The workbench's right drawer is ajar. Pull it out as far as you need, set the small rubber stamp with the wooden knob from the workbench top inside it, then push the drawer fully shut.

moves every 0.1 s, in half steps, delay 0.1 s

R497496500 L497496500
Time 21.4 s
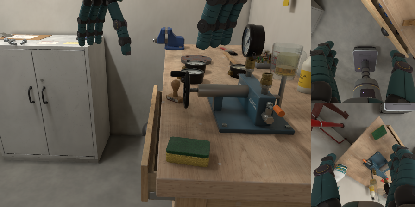C523 R549525370500600500432500574202t500381732i537616735m500616735r463616735e457385333 L454548495500600500567500426202t500620732i537383734m500383734r463383734e373388466

R495496506500502500500t500506500i500494500m500494500r500494500 L498500499500498500500
R490498515500506500500t500511500i500489500m500489500r500489500 L500502500500496500500
R484500536500516500500t500511500i500489500m500489500r500489500 L502506501500494497500
R479504555500526500500t500509499i500489499m500489499r500489499 L502508504500492497500
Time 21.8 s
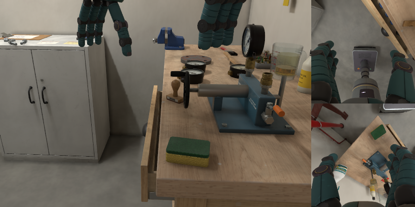C523 R548525373499600501436499577187t500391732i537606735m500606735r463606735e457384335 L455549494500600500569500428202t500620732i537383734m500383734r463383734e374389466

R473504574498532499500t500507499i500489499m500489499r500489499 L503514505500490497500
R472506583498536499500t500506500i500489500m500489500r500489500 L509518505500486497500
R469506586500538500500t500507500i500488500m500488500r500488500 L512522504501484496500
R467508584500538500500t500508500i500487500m500487500r500487500 L513524506501482496500
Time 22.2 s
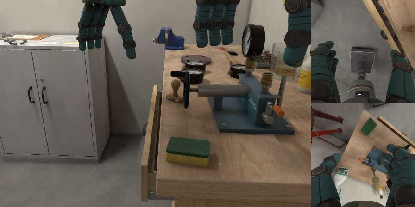C523 R543527389500600500458500591165t500398732i537592735m500592735r463592735e456384343 L457553496502600499576498435202t500620732i537383734m500383734r463383734e377391466

R469508586500538500500t500508500i500488500m500488500r500488500 L512524504499480494500
R471508587500538500500t500509500i500488500m500488500r500488500 L513524506499480494500
R471508587503536500500t500509499i500488500m500488500r500488500 L513528506499480494500
R469512586503536500500t500510499i500488500m500488500r500488500 L513530506499480494500
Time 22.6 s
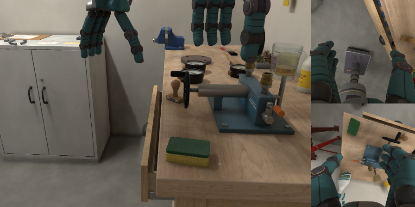C523 R537530406500600500485500599140t500408732i537577734m500577734r463577734e455385354 L461559497504600499584496446202t500620732i537383734m500383734r463383734e381395466

R470512584500538500500t500511500i500488500m500488500r500488500 L513528506499478494500
R469512586500538500500t500511500i500488500m500488500r500488500 L513528506499478494500
R471512587501536498500t500511500i500488500m500488500r500488500 L513528506499480494500
R470514584501536498500t500512500i500488500m500488500r500488500 L513528506499480494500
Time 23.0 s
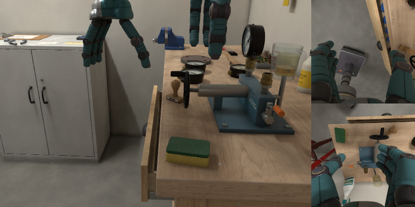C523 R532533424500600499513501599114t500420732i537562734m500562734r463562734e454387366 L464566498507600499591493460202t500620732i537383734m500383734r463383734e384399467

R470516584501538498500t500512500i500488500m500488500r500488500 L512528504499480494500
R472518583503538500500t500511500i500488500m500488500r500488500 L511528506499480494500
R470522584503538500500t500512500i500490500m500490500r500490500 L509530505499480494500
R473524581501538498500t500512500i500495500m500495500r500495500 L509530505498478493500
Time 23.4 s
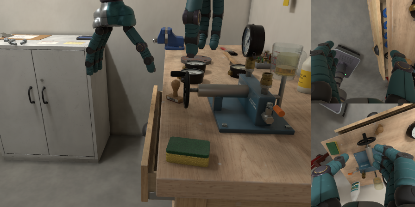C523 R526538441499600499540501592087t500433732i537549735m500549735r463549735e453391379 L467573499511599499596490475202t500620732i537383734m500383734r463383734e388404467

R472528583501538498500t500512500i500496500m500496500r500496500 L507530503498480493500
R473532578501536498500t500512500i500498500m500498500r500498500e491540575 L505530504499482494500
R472542575503536500500t500512500 L506530502498484496500
R474550569501538498500t500503500i500497500m500497500r500497500 L503530503498484496500
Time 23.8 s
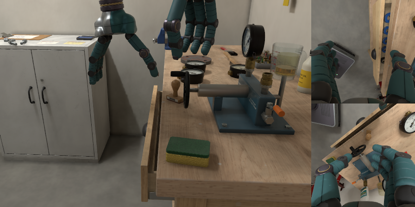C523 R521546457499600499564501577070t500447732i537545735m500545735r463545735e450398394 L469580500514599499598486488202t500620732i537383734m500383734r463383734e391408468

R477558556501536498500t500510498i500493499m500493499r500493499 L500528503498488496500
R483564543503530497500t500503500i500501500m500501500r500501500 L499522502500492497500
R488556524504520498500t500509498i500498499m500498499r500498499 L498516499
R494542511t500500501i500504501m500504501r500504501 L500514497e507522511
